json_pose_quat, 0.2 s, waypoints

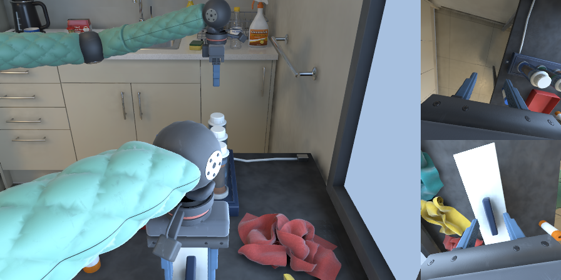R 749 -298 976, 0 0 -100, -100 10 0, 54. L 869 444 1024, 0 0 -100, -9 -100 0, 59. Camera 743 -679 1416, 8 87 -48, 100 -9 0
{"right": {"position": [0.749, -0.298, 0.976], "rotation": [0.001, 0.671, -0.741, -0.001], "gripper": 0.054}, "left": {"position": [0.869, 0.444, 1.024], "rotation": [0.001, 0.999, -0.047, 0.001], "gripper": 0.059}}

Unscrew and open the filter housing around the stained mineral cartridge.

{"right": {"position": [0.753, -0.280, 0.995], "rotation": [0.001, 0.648, -0.761, -0.001]}, "left": {"position": [0.868, 0.444, 1.024], "rotation": [0.002, 0.999, -0.047, 0.001]}}
